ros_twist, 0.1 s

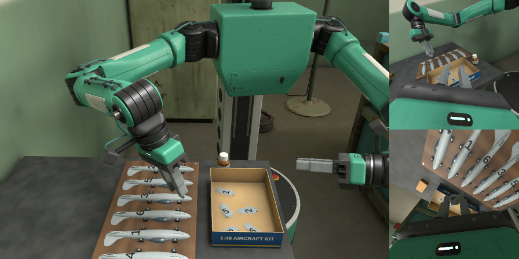R 656 -359 124, 8 32 -94, -83 -50 -23, 24. L 646 -77 147, -47 -87 -16, -77 49 -41, 23. Camera 1199 -401 589, -85 12 -51, 15 99 0

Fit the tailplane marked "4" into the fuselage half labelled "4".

right_twist: {linear: {x: 0.092, y: -0.233, z: 0.000}, angular: {x: -0.60, y: -0.16, z: 1.23}}
right_gripper: {position: 0.022}
left_twist: {linear: {x: 0.030, y: 0.056, z: 0.015}, angular: {x: -0.84, y: -0.03, z: -0.39}}
left_gripper: {position: 0.023}
